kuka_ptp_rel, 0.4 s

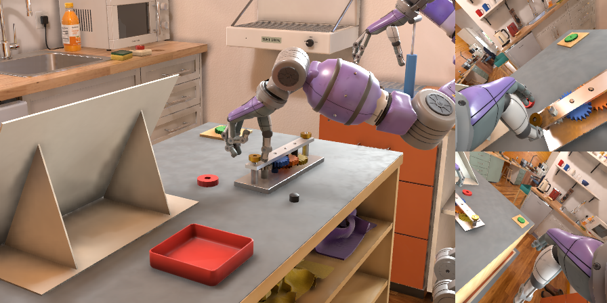R joints 156 17 -79 126 -87 100 -71, 354 38 215, 0 0 -100, 100 0 0, 96, tips 15 -12 123, 21 106 124, 4 106 125, -13 107 122. L joints 86 66 -24 68 79 -80 -25, 564 511 81, 0 0 -100, -96 26 0, 56, tips 15 -11 125, 24 -82 125, 6 -82 125, -10 -40 66. Torso joints 351. Base. Camera 188 1698 489, 32 -90 -31, -94 -34 -1

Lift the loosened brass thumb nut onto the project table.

R: PTP_REL {A1 -0.04, A2 0.05, A3 -0.03, A4 -0.02, A5 -0.04, A6 -0.02, A7 -0.07}
L: PTP_REL {A1 -3.21, A2 2.38, A3 1.39, A4 2.40, A5 2.05, A6 0.77, A7 0.46}
L: GRIP(43.4)
L: SET_thumb({thumb_x 0.0, thumb_y -5.1, thumb_z 0.0})
L: SET_index({index_x 0.0, index_y 6.9, index_z 0.0})
L: SET_middle({middle_x 0.0, middle_y 6.9, middle_z 0.1})
